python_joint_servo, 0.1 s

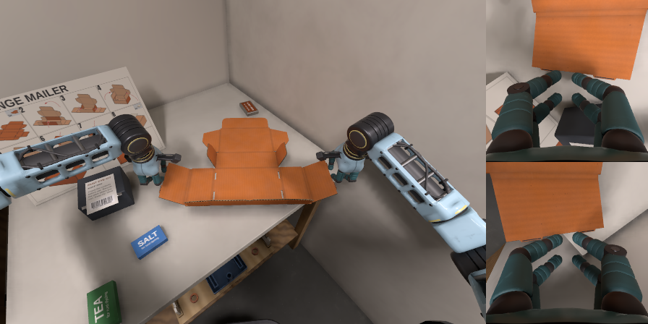R joints 27 48 -24 104 42 -96 30, 514 -346 63, 27 -13 -95, 96 -7 28, 12, tips 16 -13 130, 19 15 131, -19 15 131, -19 -15 131. L joints 81 45 -93 94 67 -74 49, 560 219 61, 29 8 -96, -96 9 -28, 13, tips 16 14 130, 19 -15 131, -19 -15 131, -19 15 131. Torso joints 651. Base. Head -6 48. Camera 128 -8 569, 67 -7 -74, -10 -100 0
right.servo_j([0.473, 0.839, -0.412, 1.812, 0.730, -1.674, 0.519])
right.gripper.move(0.012)
right.move_thumb(0.016, -0.013, 0.130)
right.move_index(0.019, 0.015, 0.131)
right.move_middle(-0.019, 0.015, 0.131)
right.move_ring(-0.019, -0.015, 0.131)
left.servo_j([1.413, 0.787, -1.628, 1.633, 1.165, -1.288, 0.847])
left.gripper.move(0.013)
left.move_thumb(0.016, 0.014, 0.130)
left.move_index(0.019, -0.015, 0.131)
left.move_middle(-0.019, -0.015, 0.131)
left.move_ring(-0.019, 0.015, 0.131)
torso.move(0.651)
base.move(0.000, 0.000, 0.000)
head.move(-0.099, 0.839)

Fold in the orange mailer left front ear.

right.servo_j([0.521, 0.802, -0.430, 1.820, 0.732, -1.722, 0.545])
right.gripper.move(0.015)
right.move_thumb(0.022, -0.016, 0.131)
left.servo_j([1.430, 0.752, -1.610, 1.631, 1.188, -1.317, 0.869])
left.gripper.move(0.015)
left.move_thumb(0.022, 0.017, 0.131)
left.move_index(0.019, -0.016, 0.131)
torso.move(0.650)
head.move(-0.100, 0.838)
